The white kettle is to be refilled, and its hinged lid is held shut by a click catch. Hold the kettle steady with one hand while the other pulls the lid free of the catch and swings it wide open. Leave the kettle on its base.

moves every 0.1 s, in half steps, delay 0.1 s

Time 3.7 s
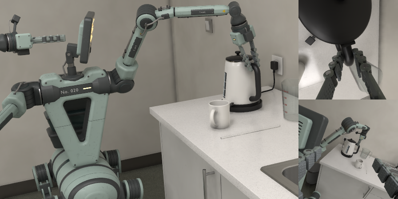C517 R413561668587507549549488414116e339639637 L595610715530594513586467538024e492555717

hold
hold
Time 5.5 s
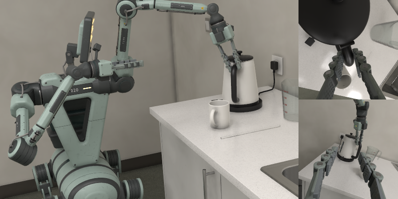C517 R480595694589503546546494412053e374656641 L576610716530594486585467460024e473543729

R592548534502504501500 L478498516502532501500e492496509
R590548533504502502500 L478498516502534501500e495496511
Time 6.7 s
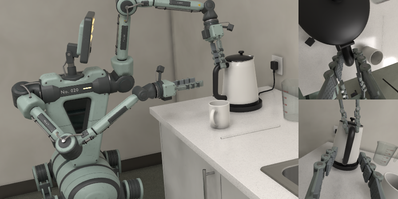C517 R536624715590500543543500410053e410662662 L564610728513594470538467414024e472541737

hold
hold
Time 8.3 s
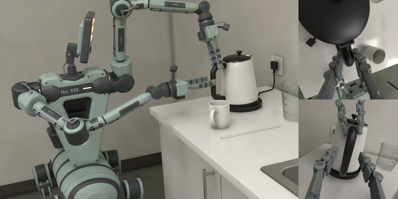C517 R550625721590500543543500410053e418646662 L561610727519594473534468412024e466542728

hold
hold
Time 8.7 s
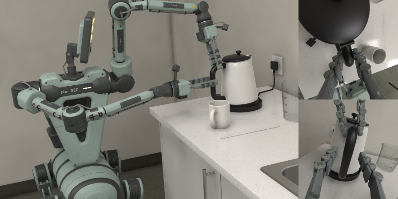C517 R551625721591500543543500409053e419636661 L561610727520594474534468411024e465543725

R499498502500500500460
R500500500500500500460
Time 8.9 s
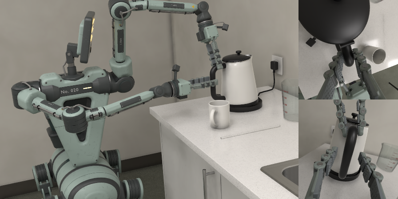C517 R551625722591500543543500409053e419636661 L561610727520594474534468411024e466543725

R498500499
hold
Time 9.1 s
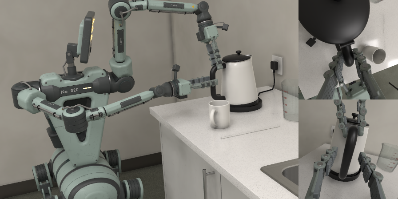C517 R552625722591500542542500409052e419636661 L561610727520594474534468411024e466543725

R498498499500500500460
R500498500500500500467
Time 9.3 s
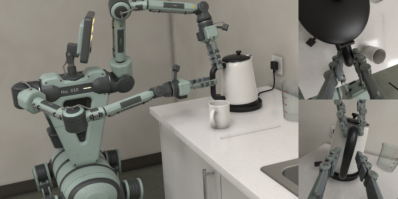C517 R551625722591500543543500409032e419636661 L561610727520594474534468411024e466543725

hold
hold
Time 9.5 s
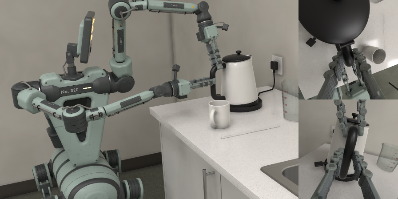C517 R551625722590500543543500410022e419636661 L561610727520594474534468411024e466543725

hold
R498500499
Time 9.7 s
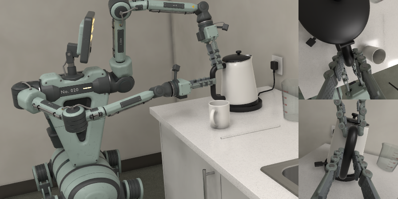C517 R551625722590500543543500410022e419635661 L561610727520594474534468411024e466543725

hold
hold
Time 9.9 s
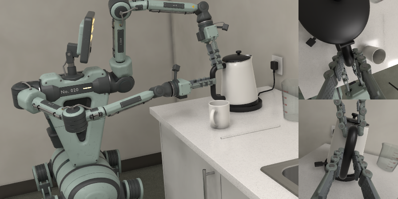C517 R551625722590500543543500410022e419636661 L561610727520594474534468411024e466543725

L496498498500500500529
hold
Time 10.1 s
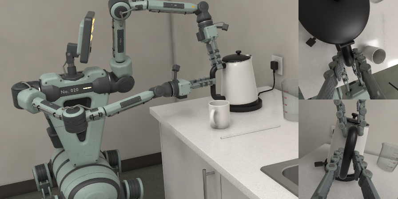C517 R551625722591500543543500409022e419636661 L561610727520594474534468411024e465543725

hold
hold
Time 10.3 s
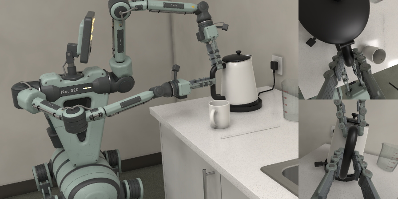C517 R551625722591500542542500409022e419636661 L561610727520594474534468411024e465543725

hold
hold
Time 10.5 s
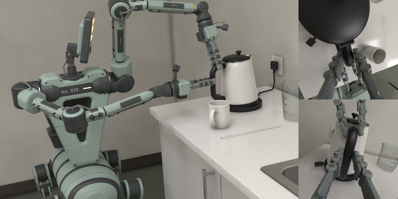C517 R551625722591500542542500409022e419636661 L560610726520594474534468411028e465543725

hold
hold
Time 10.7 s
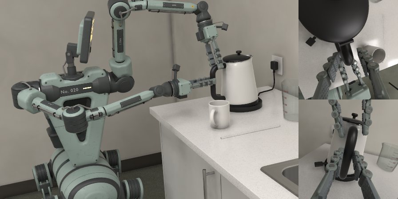C517 R551625722591500542542500409022e419636661 L560610726520594474534468411051e465543725

L498484506503500499500e498506488
L496456514508504497500e496514470
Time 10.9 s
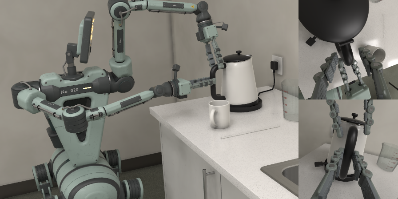C517 R551625722591500542542500409022e419636661 L560610727520594474534468411053e465543725

L503434519514508493500e503518458
L515426522521512492500e510514472
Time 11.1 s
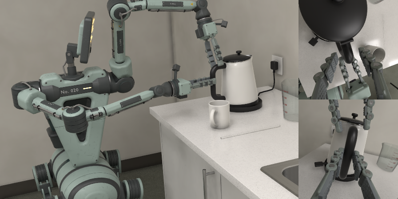C517 R551625722591500542542500409022e419636661 L560606728521595476532470410053e464545722

L530430522526514490500
L541440520526514490500
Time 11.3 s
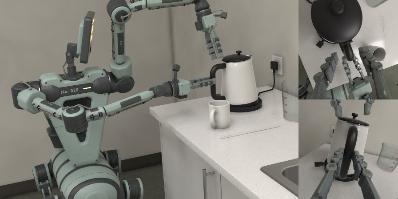C517 R551625722591500542542500409022e419636661 L561597730523596482527476407053e465546719

L552452516526514490500
L557462514525514487500
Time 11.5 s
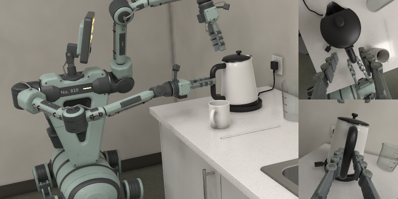C517 R551625722591500542542500409022e419636661 L566590733526596491521485403053e468547718

L554472510523514488500
L544482508519510491500
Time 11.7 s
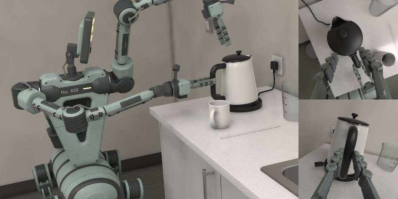C517 R551625722591500542542500409022e419636661 L572586734530595499515494401053e473548718

L529490504511506494500
hold
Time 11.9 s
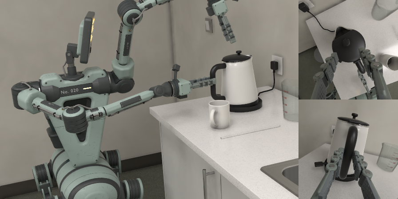C517 R551625722591500542542500409022e419636661 L577584735533594505511501401053e476549717

hold
L501498498501500498500
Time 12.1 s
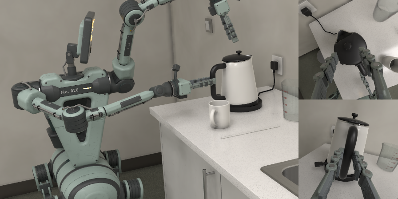C517 R551625722591500542542500409022e419636661 L579583736534594506510503401053e478549717

L501500498
L498500499
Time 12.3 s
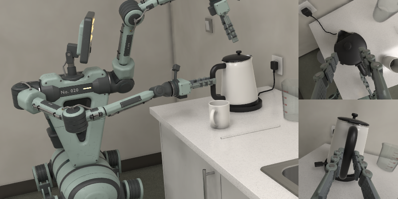C517 R551625722591500542542500409022e419636661 L579583736534594506510503401053e477549717

hold
hold
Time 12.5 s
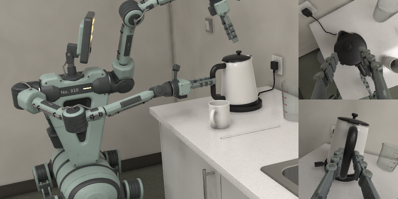C517 R551625722591500542542500409022e419636661 L579583735535594506510503401053e477549716

L500500500
hold
L500502500
hold
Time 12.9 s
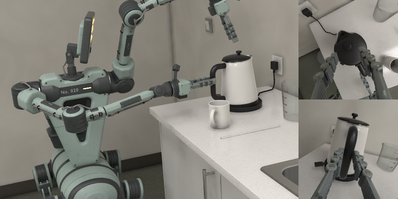C517 R551625722591500542542500409022e419636661 L579583736535594506510503401053e477549717

hold
hold
L506516502
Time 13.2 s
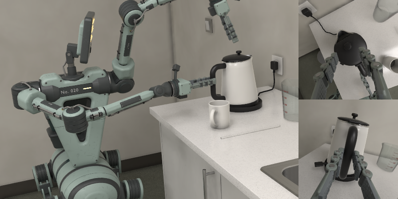C517 R551625722591500542542500409022e419636661 L579583736535594506510503401053e477549716

L514534504
L518544503499500502500e513502501
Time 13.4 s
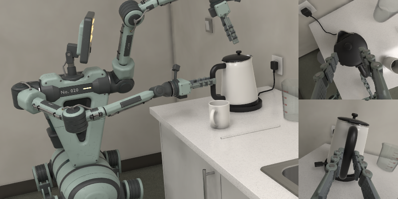C517 R551625722591500542542500409022e419636661 L580586736535594506510503401053e477549716

L519544502
L514538504
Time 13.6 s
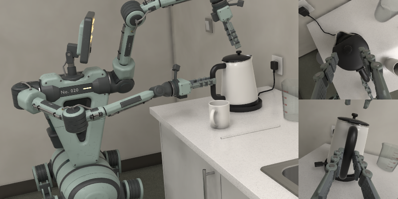C517 R551625722591500542542500409022e419636661 L582591736534594506510503401053e479550716

L511530500
L506520501
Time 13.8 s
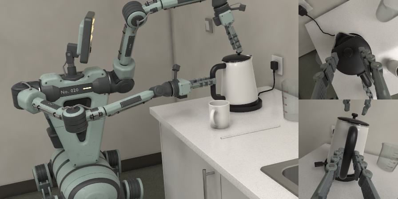C517 R551625722591500542542500409022e419636661 L583595737534594506510503401053e480550716

L504512500
L502506501
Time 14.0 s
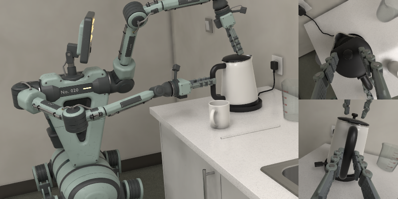C517 R551625722591500542542500409022e419636661 L584597737534594506510503401053e481551715

hold
hold
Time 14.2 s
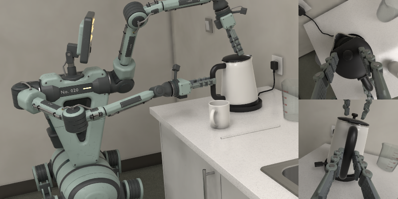C517 R551625722591500542542500409022e419636661 L584598737534594506510503401053e481551715

L500498500500500500460
L500498500500500500460
L500500500500500500460
hold
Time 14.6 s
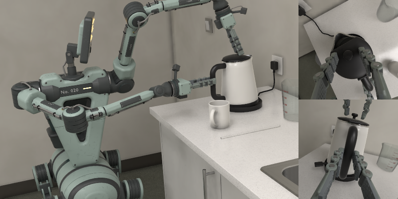C517 R551625722591500542542500409022e419636661 L584597737534594506510502401053e481551715

L498500499500500500460
L498500499500500500460
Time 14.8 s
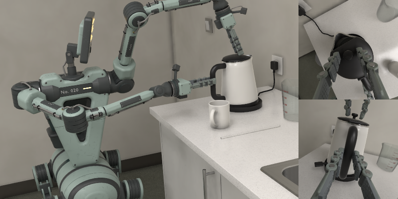C517 R551625722591500542542500409022e419636661 L584597737534594506510502401036e481551715

L500498500500500500470
hold
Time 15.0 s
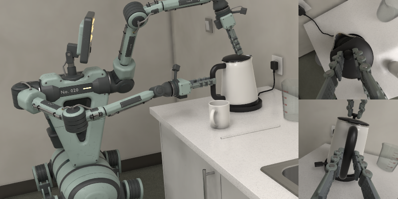C517 R551625722591500542542500409022e419636661 L584597737534594506510502401023e481551715

hold
hold
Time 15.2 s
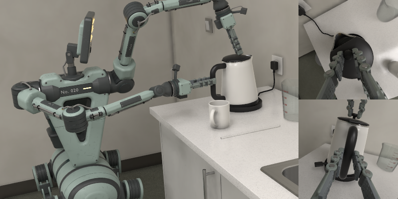C517 R551625722591500542542500409022e419635661 L584597737534594506510502401022e481551715

hold
hold
L498496499502500496500
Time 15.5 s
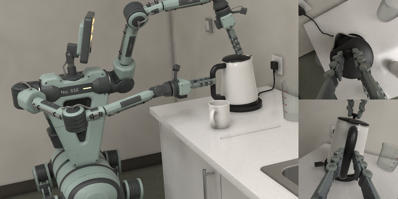C517 R551625722591500542542500409022e419635661 L584597737534594506510503401022e481551715

L496494498503500493500
L494492498505500489500
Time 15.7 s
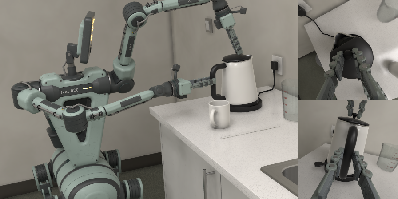C517 R551625722591500543542500409022e419635661 L584597737536593506510503401022e481551715

L494492498505500489500
L495490496506500492500
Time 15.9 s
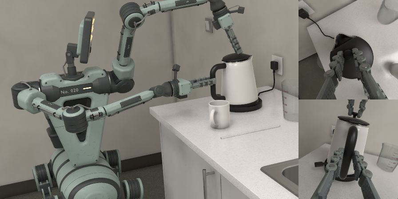C517 R551625722591500543543500409022e419636661 L584596737540591508510505401022e478551713

R499500497 L495488496506500496500
L492484494507498499500
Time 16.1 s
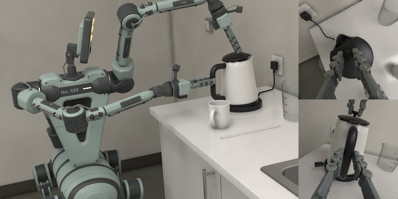C517 R551625722591500543543500409022e419636661 L583595736542590510510507401022e475552711

L490482493508498501500
L486482492510496502500
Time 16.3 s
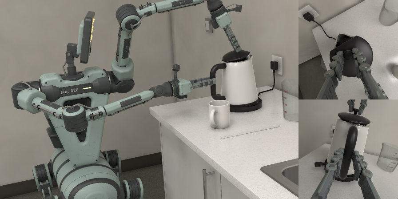C517 R552625722590500543543500410022e419635661 L582593736543589514511510401022e474552710

L484480491511496500500
L481480489513494501500
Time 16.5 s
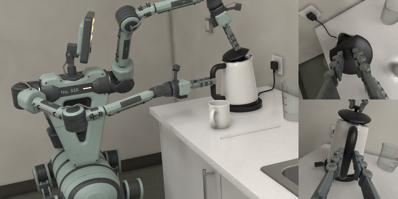C517 R551625722590500543543500410022e419635661 L581591735542589518513514402022e474553708

L481482489512494503500
L481484489510494502500
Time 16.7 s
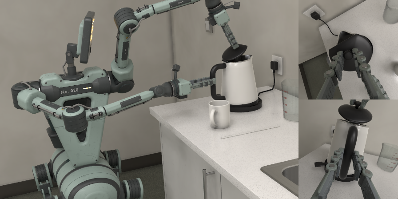C517 R551625722590500543543500410022e419635661 L579589734541588523515519403022e472555705

L479486489509492500500
L477488488509492500500
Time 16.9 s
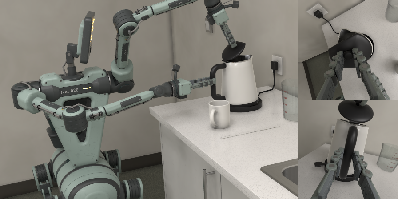C517 R551625722590500543543500410022e419635661 L577587733540587528517522404022e472557703

L475490487509492500500e485510485
L474492489508490501500
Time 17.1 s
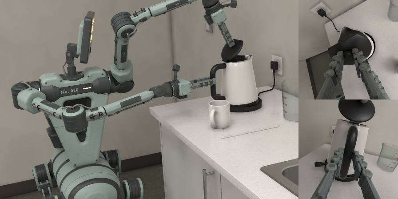C517 R551625722590500543543501410022e419635661 L574586731540586532521526406022e470558700

L474494489506490501500
L475496487506490501500
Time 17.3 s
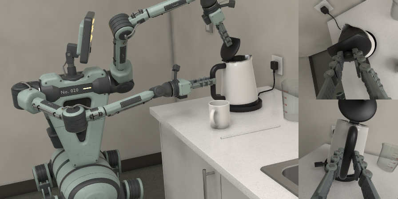C517 R551625722590500543543500410022e419635661 L571585730538585536524529407022e468560699

L475498487504488500500
L479500489504490500500
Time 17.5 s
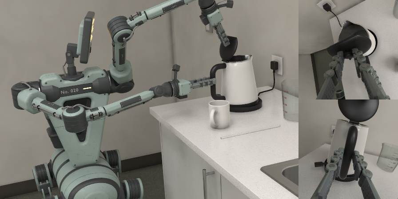C517 R551625722590500543543500410022e419635661 L568585729537584540528531409022e466561696

L480502491503490499500
L483502493503492499500
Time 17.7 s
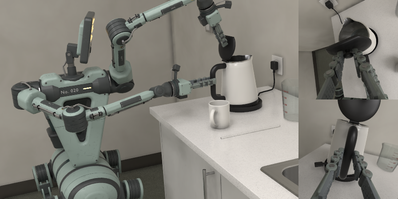C517 R551625722590500543543500410022e419635661 L566585727536583543532532411022e465563694

L489502495
L493502497502496501500
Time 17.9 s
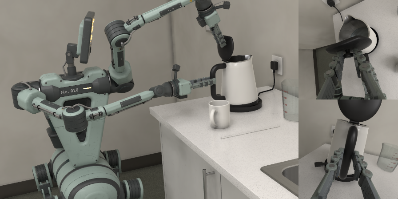C517 R551625722590500543543500410022e419635661 L564585727535582544535532412022e464565693

L494502498
L494502498500498500500
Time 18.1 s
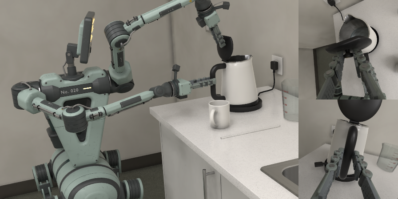C517 R551625722590500543543500410022e419635661 L564585726535582545535533412022e463565692

L496502498500498500500
hold
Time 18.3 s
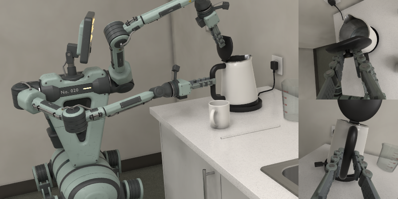C517 R551625722590499543543500410022e419636661 L564585726535582545536533413022e463565692

hold
hold
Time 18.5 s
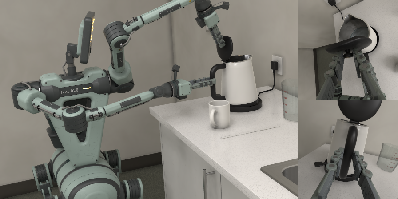C517 R551625722590499543543500410022e419636661 L564585726535582545536533413022e463566692

R500498500499500502530
hold
